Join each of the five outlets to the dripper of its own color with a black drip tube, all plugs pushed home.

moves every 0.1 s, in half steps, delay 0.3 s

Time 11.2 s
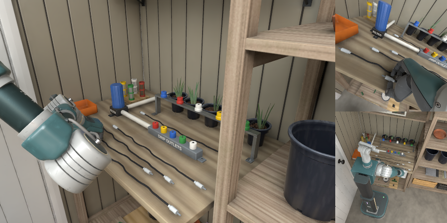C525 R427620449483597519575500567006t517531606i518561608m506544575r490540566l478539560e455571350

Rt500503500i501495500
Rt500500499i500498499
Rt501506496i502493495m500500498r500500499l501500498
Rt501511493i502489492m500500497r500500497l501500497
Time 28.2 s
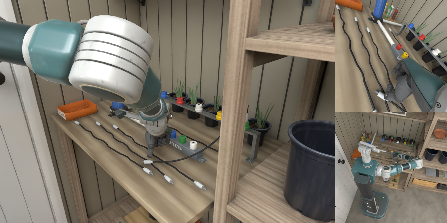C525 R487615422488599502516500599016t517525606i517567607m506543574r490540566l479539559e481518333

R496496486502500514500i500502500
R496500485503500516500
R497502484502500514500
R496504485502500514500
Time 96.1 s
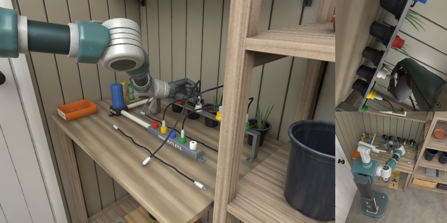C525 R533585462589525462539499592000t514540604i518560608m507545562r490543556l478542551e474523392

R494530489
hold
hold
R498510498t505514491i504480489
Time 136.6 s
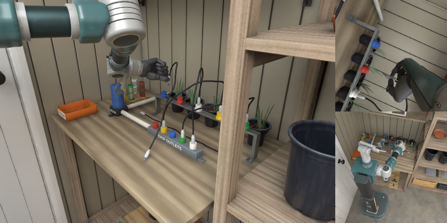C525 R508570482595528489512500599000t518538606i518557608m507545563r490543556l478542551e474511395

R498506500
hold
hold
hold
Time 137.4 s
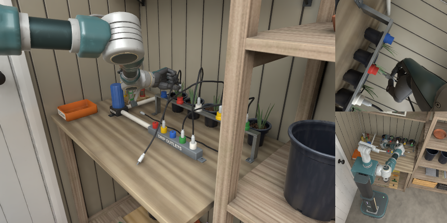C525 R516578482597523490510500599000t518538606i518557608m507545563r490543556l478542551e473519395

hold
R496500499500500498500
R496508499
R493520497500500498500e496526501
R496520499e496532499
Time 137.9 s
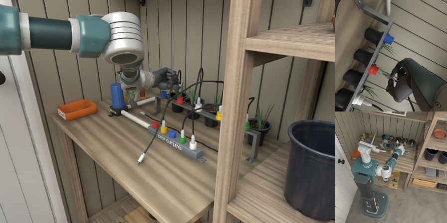C525 R516578482597524490510500599000t518538606i518557608m507545563r490543556l478542551e473519395

R498516498e497528494
R502506502
R502504502
R502502502
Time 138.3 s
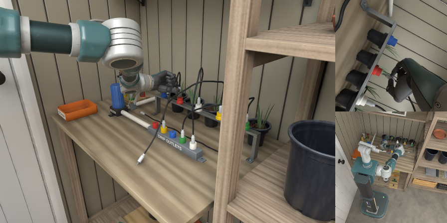C525 R516581482597522490510500599000t518538606i518557608m507545563r490543556l478542551e473523394

R500502502
R498504500
R494506499
hold
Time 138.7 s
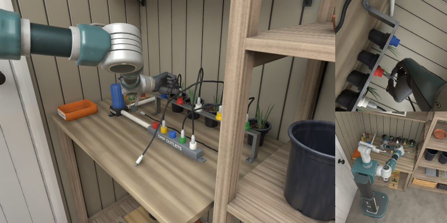C525 R517582482597522490510500599000t518538606i518557608m507545563r490543556l478542551e472525394

hold
hold
R495510497i508469470
R497518494
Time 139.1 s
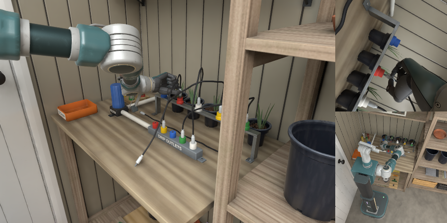C525 R517582482597522490511499599000t518538605i518557608m507545563r490543556l478542551e472525394

R497524494
R497530492
R497532492498500500500t505525481
R496536490
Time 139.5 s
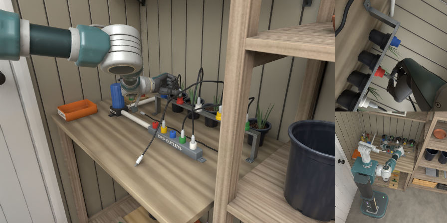C525 R517583482597522490510499599000t517539605i518558608m507545563r490543556l478542551e472526394

R496540490t507526478i508468474
R496540488
R496538488
hold
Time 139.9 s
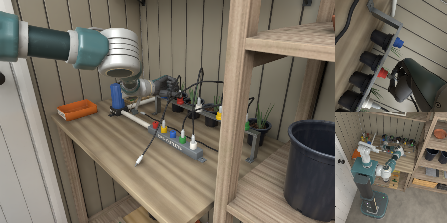C525 R517585482597521490510498599000t514540604i518560607m507545563r490543556l478542551e471528394

hold
hold
hold
hold
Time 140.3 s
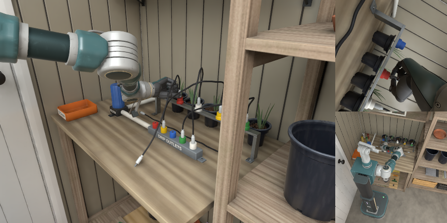C525 R517587482597521490510498599000t511542603i518561607m507545563r490543556l478542551e471529394

hold
hold
hold
hold
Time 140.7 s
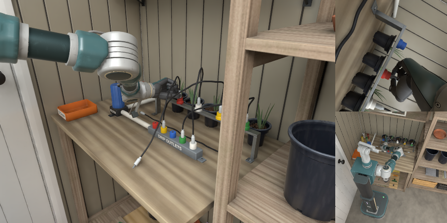C525 R517588481597522490510498599000t512542604i518561607m507545563r490543556l478542551e471530394

hold
R496502499t508518487i506473484
R495488505t502506497i501491497e501506494
R495484507t499500500i500500501
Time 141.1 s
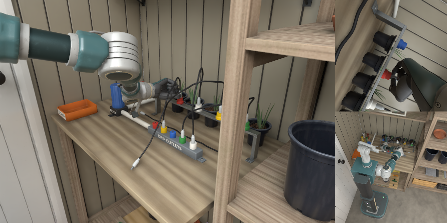C525 R517588481597522490511498599000t512542604i518561607m507545563r490543556l478542551e471530394

R498482502t499500499i500502500
R498470502t499500499i500503499
R499464504t499499499i500503499
R499472504t499498499i499503499
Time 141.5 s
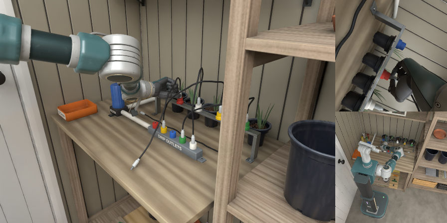C525 R516587482597523490511500599000t513539605i518560609m507545563r490543556l478542551e471530393

R498484500t500497500i500501500m500500501
Rt503494501i500498500m500499505r500497503l500499501
R496496501t504495502m500498507r500498506l501498505
Rt504496502m500499508r500499505l501498504
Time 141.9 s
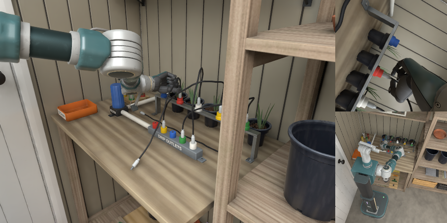C525 R517581483597522490510500599002t512538604i518564608m507545563r490543556l478542551e472527393

Rm500500506r500500503l501498504
Rt502499501m500500502r500500502l500499505
Rm500500502r500500502
Rr500500502
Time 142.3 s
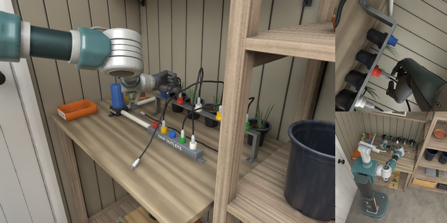C525 R517580483597522490510500599006t515532605i518563608m507543570r490541561l478540555e472527392

Rr500500502e498522490
Rr500500502e497546478
Rr500500502e492560475
Re488560478
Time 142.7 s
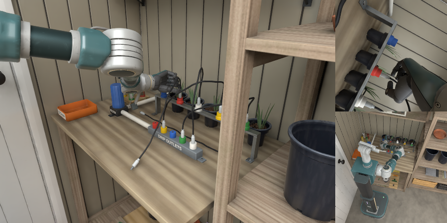C525 R517580483597522490510500599006t517532606i518563608m507543574r490541563l478539559e472527393

Re485558480
Re481558483
Re477558483
Re473558486
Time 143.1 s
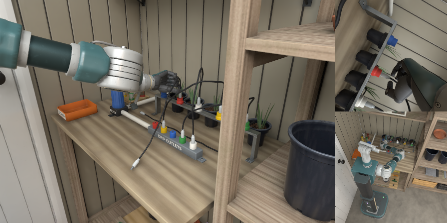C525 R516580483597522490511500599007t517531606i518563608m507543574r490540566l478539560e471537388

Re470556491
Re467554493
R496498501500500500500e463552496
Rt500497500i500503500e464548500
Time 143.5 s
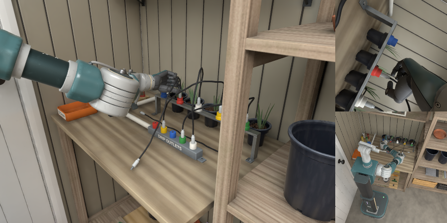C525 R516580483597522490511500599007t517531606i518563608m507543574r490540566l478539560e467549384

R498496500t500495500i499505500
R498492500
R498490500
R494494501
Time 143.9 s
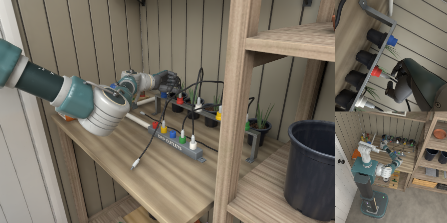C525 R516580483597522490511500599008t517531606i518563608m507543574r490540566l478539560e460559383

R482492503
R468488505
R447478512501500508500
R426470516503500518500
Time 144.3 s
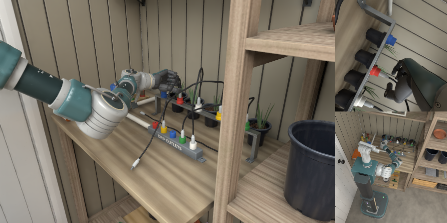C525 R516579483597522490510500599014t517527606i517568608m507543574r490540566l478539560e460560382

R405476499503492530500
R390492473502482536500
R394510444500472538500
R403526426498468541500
